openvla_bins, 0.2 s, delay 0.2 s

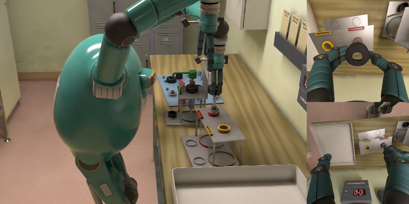R 168 -138 1256, 0 90 43, -4 -43 90, 126, tips 0 -75 146, 12 74 147, -12 74 147. L 236 -53 1530, 0 91 42, 2 -42 91, 45, tips 0 31 145, 12 -31 146, -12 -32 146. Base. Camera 868, 0 -90 -43

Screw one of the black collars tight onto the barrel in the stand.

128 128 128 128 128 128 255 128 128 128 128 128 128 128 128 128 129 134 131 128 128 128 63 128 128 128 128 128 128 128 128 128 128 128 128
